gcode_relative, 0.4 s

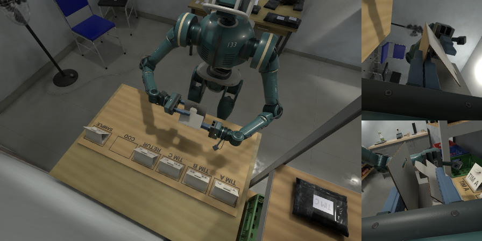R 425 -20 275, 0 100 1, 100 0 0, 44. L 449 37 218, 0 -100 0, 2 0 100, 1. Base. Camera 929 168 1050, -47 -22 -85, -42 91 0

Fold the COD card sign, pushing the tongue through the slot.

T1 G91 G1 X6.1 Y0.0 Z-0.5 A0.0 B0.0 C-0.5 S33.7
T2 G91 G1 X0.0 Y0.0 Z0.0 A0.0 B0.0 C0.0 S0.0
